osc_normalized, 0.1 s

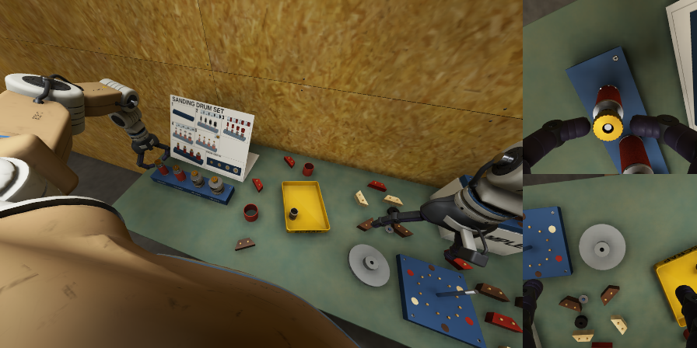R 356 -201 262, 0 0 -100, 0 100 0, 126, tips 0 -74 146, 0 74 147. L 318 657 102, 0 0 -100, 98 -21 0, 33, tips 0 25 130, 0 -25 130. Base. Head 28 51. Camera 83 38 660, 55 29 -78, 47 -88 0

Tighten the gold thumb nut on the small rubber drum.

[0.000, 0.000, 0.000, 0.000, 0.000, 0.000, -1.00, 0.000, 0.000, 0.000, 0.000, 0.000, 0.000, 0.003, 0.002, 0.000, -0.001, -0.001, 0.320, 0.43, 0.000, 0.000, 0.000, 0.000, 0.009, 0.002, 0.000, 0.000, 0.000, 0.000, 0.000]
